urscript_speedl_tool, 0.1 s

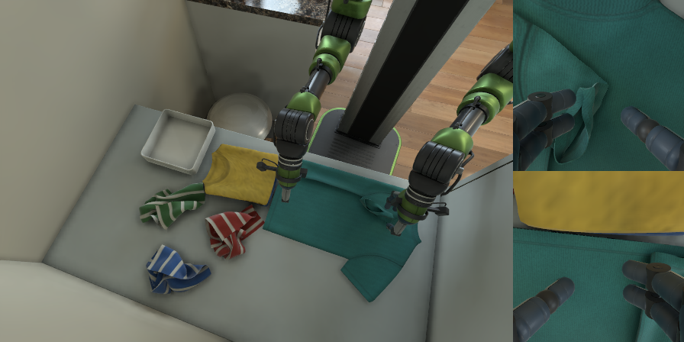R 52 771 260, 0 100 0, 14 0 99, 40, tips 0 -29 146, 12 28 146, -12 28 147. L 344 776 166, 0 100 0, -28 0 -96, 38, tips 0 28 146, 12 -27 147, -12 -28 147. Base. Camera 831, -5 93 37, 100 5 0

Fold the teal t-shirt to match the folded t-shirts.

speedl(in_tool([0.000, 0.000, 0.000, 0.00, 0.00, 0.00]), a=5) # right
rq_move(173) # right
set_thumb([0.000, 0.000, 0.000]) # right
set_index([0.000, 0.000, 0.000]) # right
set_middle([0.000, 0.000, 0.000]) # right
speedl(in_tool([-0.001, -0.024, 0.061, -0.01, 0.00, 0.05]), a=5) # left
rq_move(178) # left
set_thumb([0.000, 0.000, 0.000]) # left
set_index([0.000, 0.000, 0.000]) # left
set_middle([0.000, 0.000, 0.000]) # left
set_base([0.000, 0.000, 0.00])
